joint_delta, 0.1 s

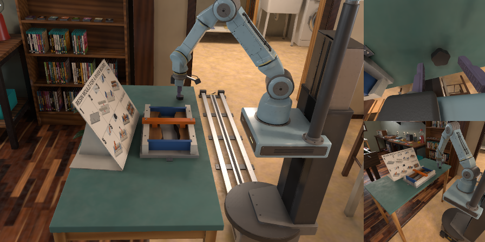R joints 12 36 -13 114 5 37 -36, 491 -174 847, 0 0 -100, -15 -99 0, 62. Torso joints 477. Base. Camera 598 1338 1555, -7 -87 -49, -100 6 5

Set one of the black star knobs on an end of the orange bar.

R507507504500504491497494 B500500500
